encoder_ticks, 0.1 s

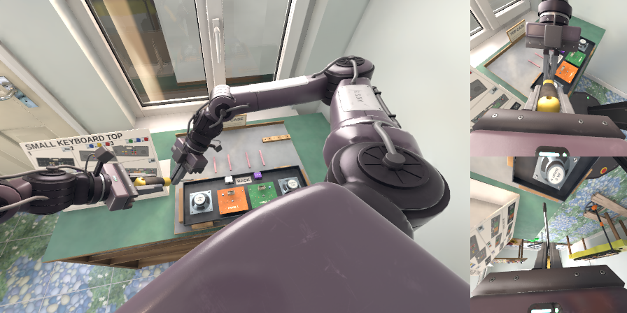R joints 78 60 -93 114 -44 16 55, 429 -65 235, -1 71 -70, -100 0 1, 5. L joints 71 47 -76 114 -55 7 65, 429 -14 279, 0 -70 -72, -100 0 0, 31. Torso joints 772. Base. Head -39 55. Camera 112 -46 732, 44 -36 -82, -63 -77 0
2932,2730,989,3346,1553,2233,2674,5,2856,2581,1182,3346,1422,2132,2782,31,772,0,0,2048,1600,2674

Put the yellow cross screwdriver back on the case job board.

2932,2729,989,3347,1552,2232,2676,0,2856,2580,1182,3345,1422,2134,2782,54,772,0,0,2048,1601,2674
